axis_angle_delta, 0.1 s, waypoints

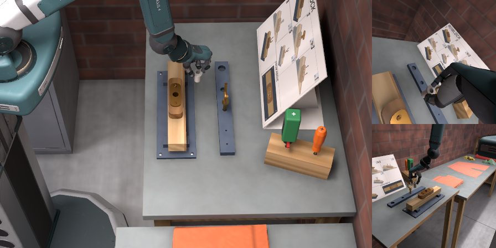R 478 301 159, 0 0 -100, 83 56 1, 11, tips 15 30 124, 15 66 125, 6 45 64. Camera 624 -888 1603, -9 56 -82, 99 15 0

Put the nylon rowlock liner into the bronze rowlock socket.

position: -4.1 -2.6 0.3; rotation: 0.26 0.02 0.96 0.2; gripper: 0.0; thumb: 0.1 0.9 -0.2; index: 0.1 -0.8 -0.2; middle: 0.0 0.0 0.0
